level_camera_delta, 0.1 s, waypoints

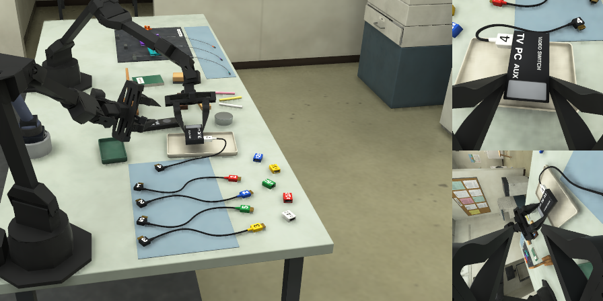R -177 659 1335, 59 36 72, -28 93 -24, 38. L -83 783 1481, 12 76 -63, -99 5 -13, 51. Camera 827, 1 50 87, 100 -2 0

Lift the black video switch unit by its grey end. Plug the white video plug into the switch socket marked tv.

R500500500500501500500 L501522501501499502491
